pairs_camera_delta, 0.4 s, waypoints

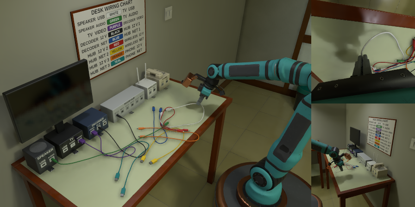R 250 -5 1577, -34 74 58, -28 51 -81, 3. Base. Camera 915, 0 -84 -54

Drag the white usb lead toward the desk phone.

position x=+56 y=-5 z=+58 rotation rx=+0.3 ry=-8.2 rz=-5.6 grip=-3 | base forward=+0 left=+0 turn_left=+0.0
